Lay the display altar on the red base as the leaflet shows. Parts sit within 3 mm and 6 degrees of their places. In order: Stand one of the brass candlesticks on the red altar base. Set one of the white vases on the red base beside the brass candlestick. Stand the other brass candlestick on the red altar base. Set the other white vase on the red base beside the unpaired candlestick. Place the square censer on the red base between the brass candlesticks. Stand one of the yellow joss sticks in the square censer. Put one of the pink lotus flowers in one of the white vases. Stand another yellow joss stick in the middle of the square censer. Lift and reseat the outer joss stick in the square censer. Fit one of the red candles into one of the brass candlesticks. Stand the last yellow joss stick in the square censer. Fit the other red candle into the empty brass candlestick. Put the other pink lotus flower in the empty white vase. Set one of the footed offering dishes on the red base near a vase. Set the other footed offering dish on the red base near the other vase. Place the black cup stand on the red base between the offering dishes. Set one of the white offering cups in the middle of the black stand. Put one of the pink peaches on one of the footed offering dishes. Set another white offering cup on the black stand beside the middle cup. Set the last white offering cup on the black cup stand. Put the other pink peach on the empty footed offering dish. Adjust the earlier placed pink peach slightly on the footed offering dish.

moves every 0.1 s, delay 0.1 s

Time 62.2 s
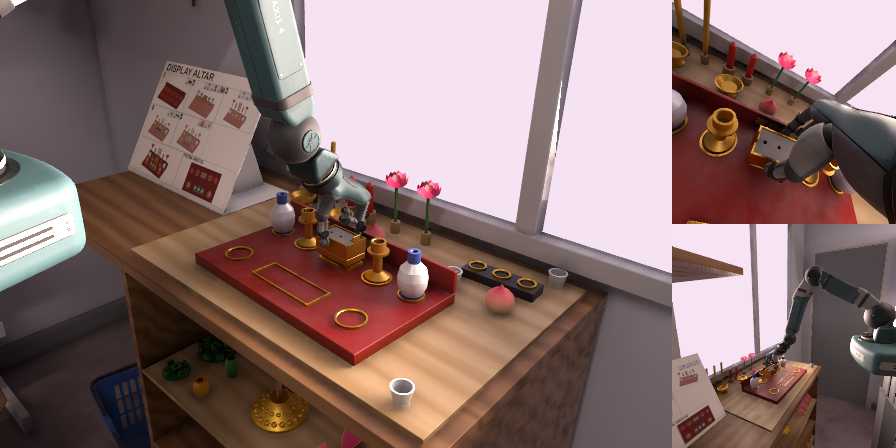C525 R506604472489598514586502550034t515515624i515583625m506544564e465471424

Rm500499507
R500498500m500500506
R500490504500499500500
R499484507499498500500m500501503
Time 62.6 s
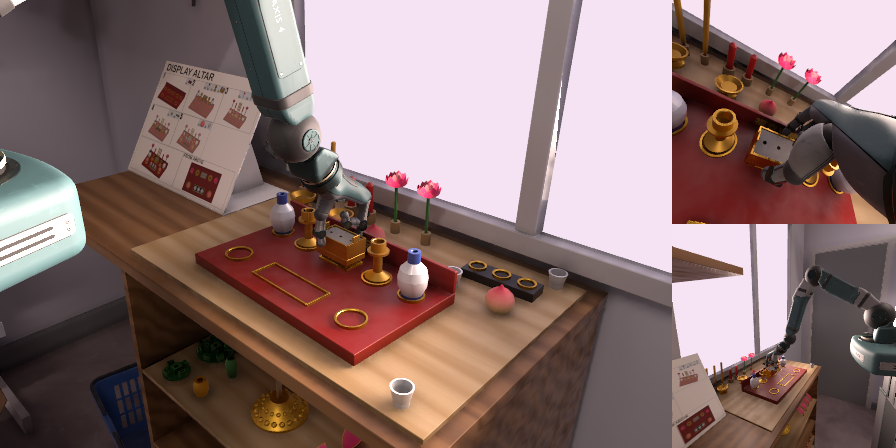C525 R506603473489598514586502551038t515510624i515583625m506543573e464470423

R499488505
R500495502m500500501
R500499501
hold
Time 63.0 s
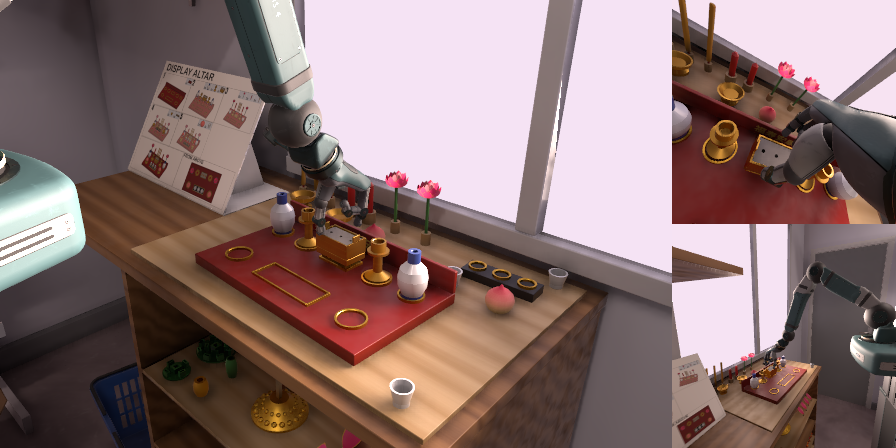C525 R506600474489598513585503552038t516510624i515583625m506544574e462468423

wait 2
Ri500501500
Rt499495501i502507501m499501511
Rt499487501i505515501m498510532
Rt500482499i505516500m499539546
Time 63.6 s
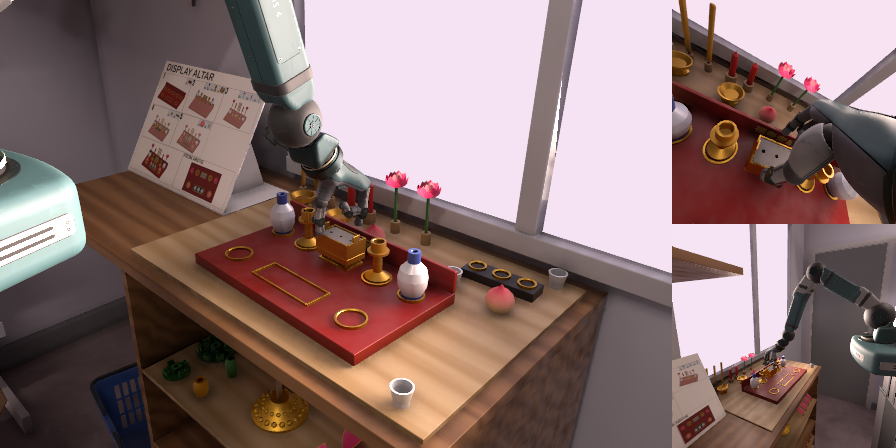C525 R506600474489598513585503552049t515504625i517592626m506544589e462468423

Rt500484498i506514498m501559536
Rm502543516
Ri503504499m502524502
Rm501511500
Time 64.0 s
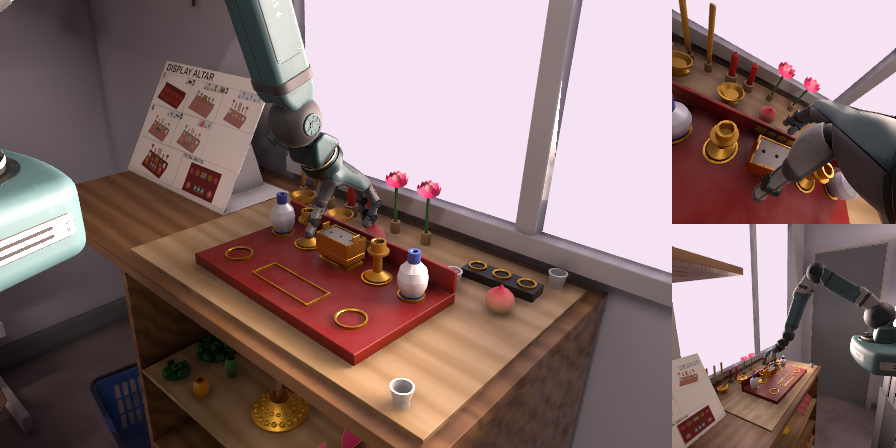C525 R506600474489598513585503552096t515488623i523605624m506599625e462468423

Rm500507500
R500497504500499500500t500511501i500488501m500489500
R500491511500498499500m500489500
R499486522500495499500t500514501i500488500m500489500
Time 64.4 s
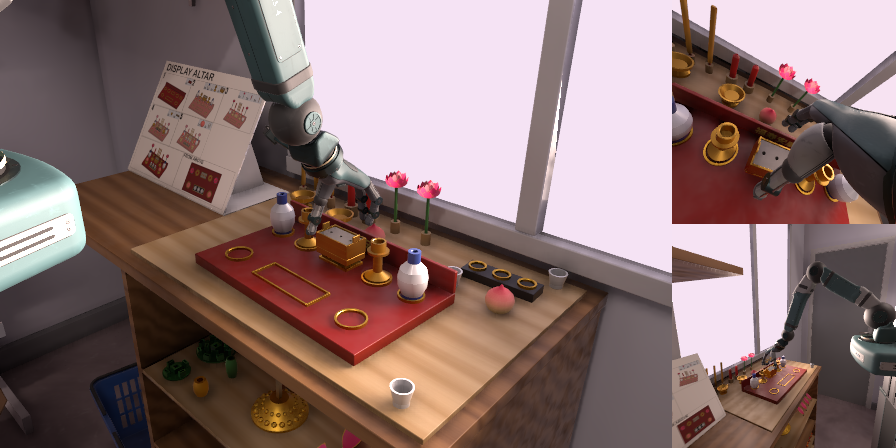C525 R506598476489599513585502553083t515497624i524595626m506596626e461467423

R498483534499492499500t500512500i500490500m500489500
R497482543498490498500t500512500i500489500m500488500
R497482546498489498500t500512500i500489500m500488500
R497483547498489497500t500511500i500489500m500488500
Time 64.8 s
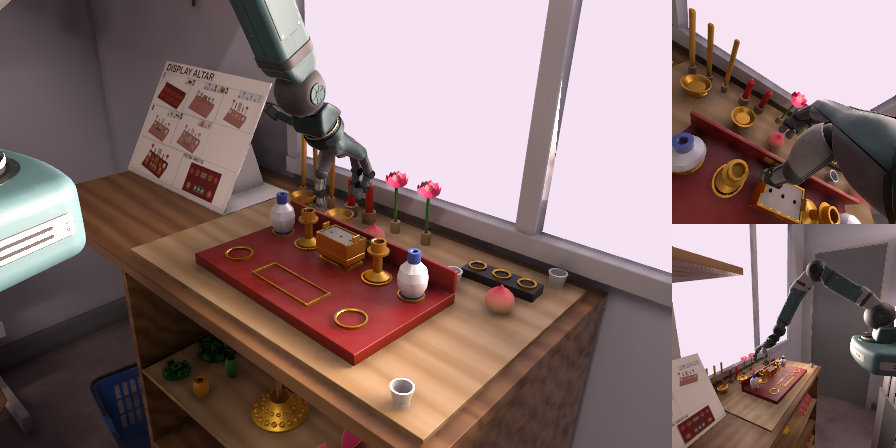C525 R505590493490599509576502564056t515511624i524582626m506582626e457467427

R496483548498488497500t500510500i500488500m500487500
R496483548498488496500t500509500i500489500m500489500
R496484548498489496500t500508500i500494500
R496485548498490497500t501501499i500497499m500498499
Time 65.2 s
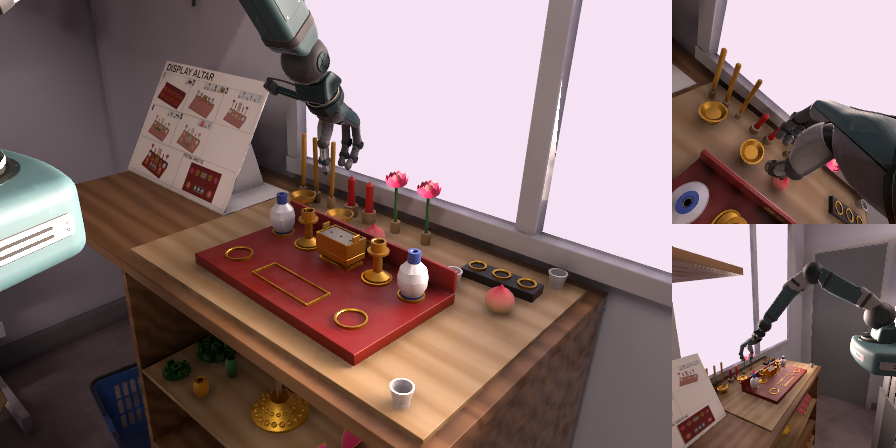C525 R504583514495600504564501577030t515523625i524569626m506568626e454472433

R497486548498490497500t501507498i500495498m500495498
R497488548499490496500t500501500i500498500m500499500
R496492546500491497500t500507499i500497500m500497499
R497497538500494498500t501511497i499495499m500495498
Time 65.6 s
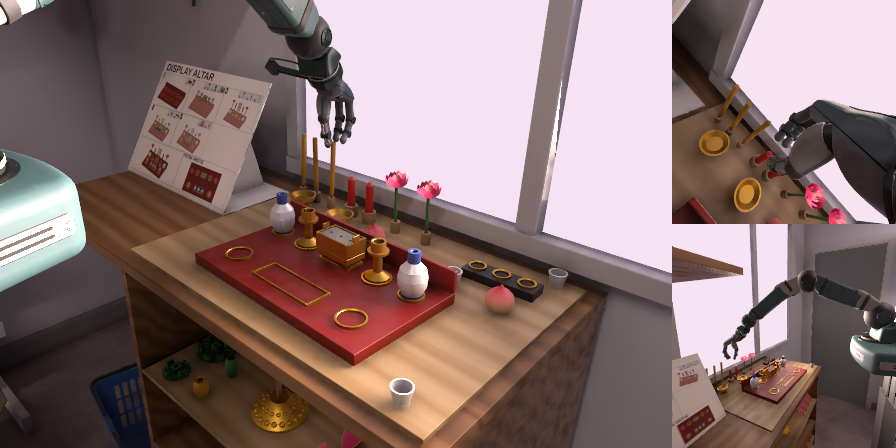C525 R503578535499600500552500585023t515527624i524565625m506565625e452483441

R498503526500496499500t500499501i500502501m500502501
R499505513i500504501
R499503505
hold
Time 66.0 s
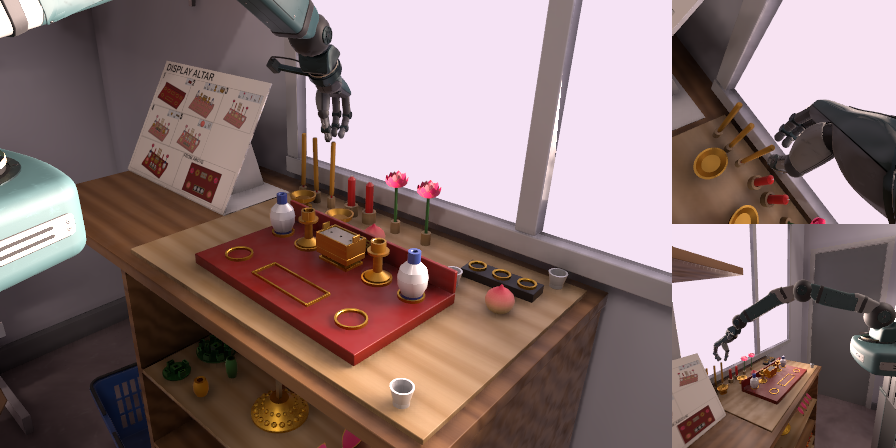C525 R502579542500600500549500587025t515527624i523567626m506567626e452491444

hold
hold
R498496500
R495493500500499500500
R494498500
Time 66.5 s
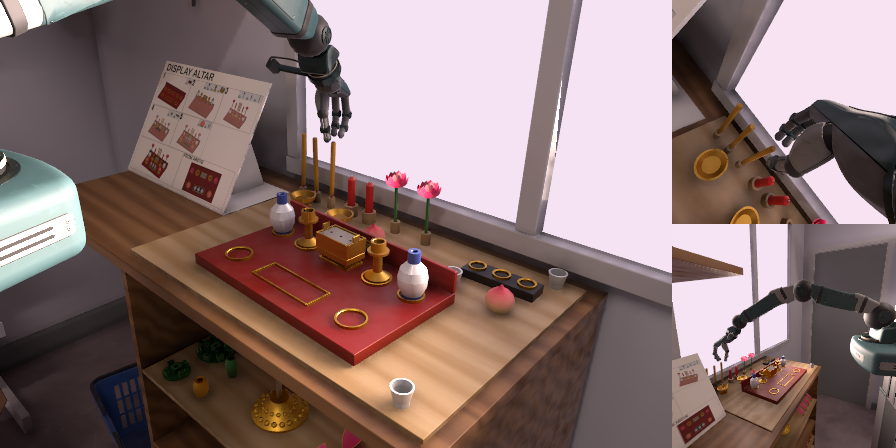C525 R501578542500600500549500587026t515526625i523567626m506567626e452489444

R495505499
R498506500
hold
hold
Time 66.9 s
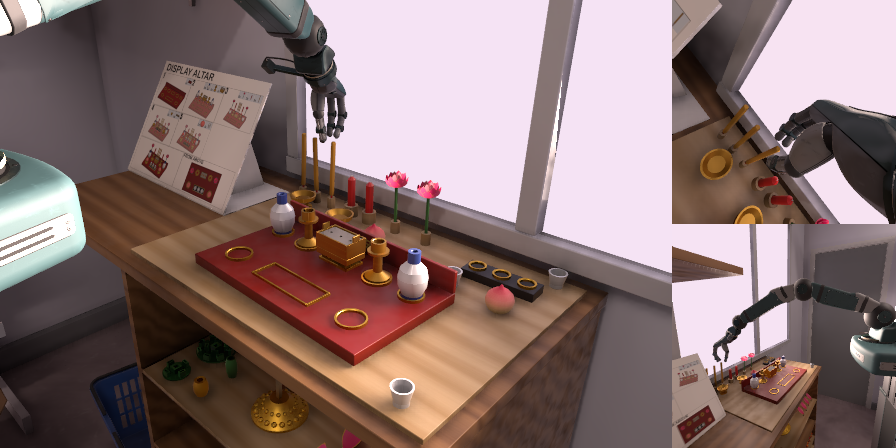C525 R500579542500600500548500588026t515526625i523567626m506567626e451489445

hold
R500510500
R500519500t500504500i500495500m500496500
R500522500t500505499i500498499m500497499
